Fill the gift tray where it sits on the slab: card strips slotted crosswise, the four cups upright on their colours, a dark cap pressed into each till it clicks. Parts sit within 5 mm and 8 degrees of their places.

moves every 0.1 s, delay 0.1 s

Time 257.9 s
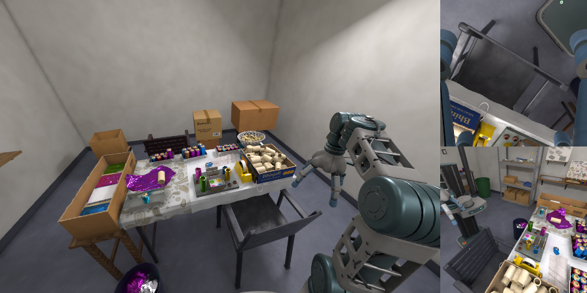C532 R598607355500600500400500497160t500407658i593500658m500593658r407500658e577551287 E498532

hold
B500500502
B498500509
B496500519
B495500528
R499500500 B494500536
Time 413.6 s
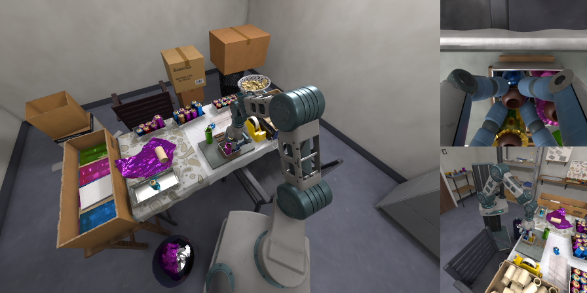C554 R521663376500600500404500527027t500478657i522500657m500524658r475500658e545556323 E519554

hold
Rt500498500i503500500
Rt500498500i503500500
R500499500
R500495500
R500490500
R500488501t500499501
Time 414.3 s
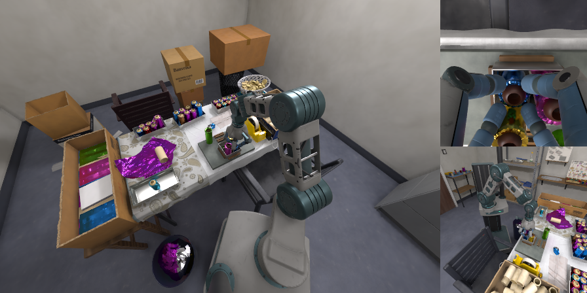C554 R521662376500600500404500527033t500475657i526500657m500526658r474500658e546555322 E519554

R500489501
R500493501
hold
hold
hold
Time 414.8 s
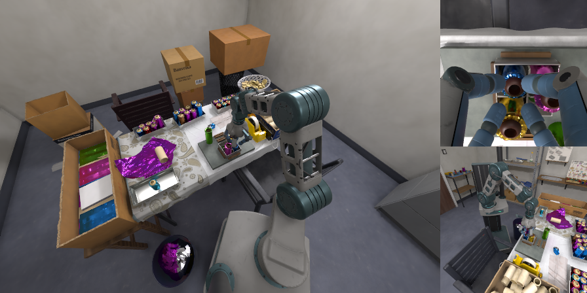C554 R521658376500600500404500527034t500474658i526500657m500526658r474500658e546554321 E519554

R506502498
R512503496
R516505495
R514507496
R507509498e506504501
R501509499
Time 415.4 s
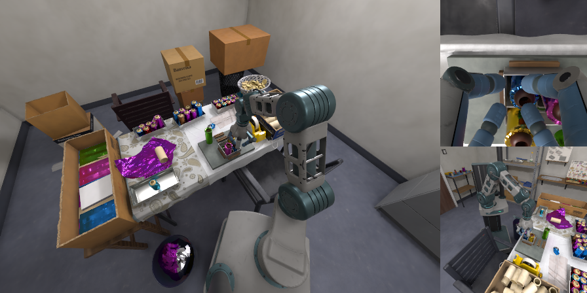C554 R526660375500600500404500527033t500474658i526500657m500526657r474500658e550554320 E519554

R499510500
R498512500
R500512500m500504503
R502509499m500507504
R504503498m500509505
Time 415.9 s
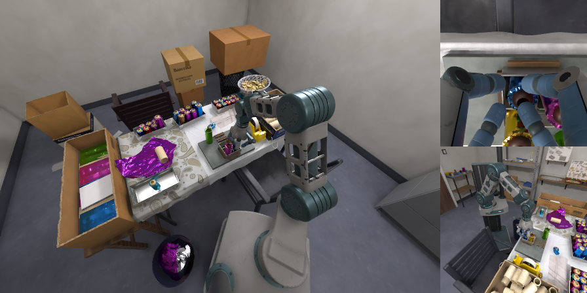C554 R525662376499600501404498526027t500474658i526500657m500520654r474500658e549555321 E519554

R504498498m500510506
R499494500m500510505
R492492502m500508504
R486492503
R485495504m500498499
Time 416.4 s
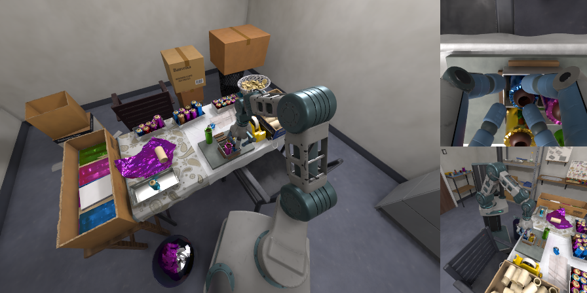C554 R524659375500600500404500527038t500474658i526500657m500531660r474500658e548554320 E519554

R490498503m500495498
hold
hold
hold
Rm500499499
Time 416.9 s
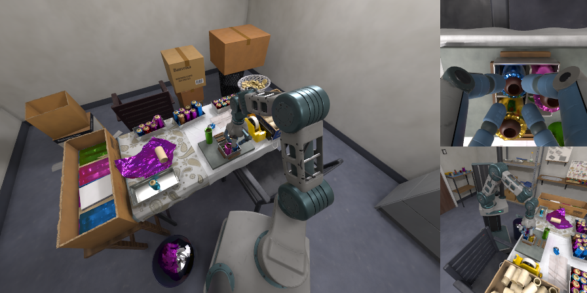C554 R520658376500600500404500527034t500474658i526500657m500527658r474500658e546555321 E519554

R501502500t500494499i507500500m500505499r494500499
R502506500
R502510500t500495500m500505500r495500500
R502512500i502500500
R501512500
R500512501r499500500
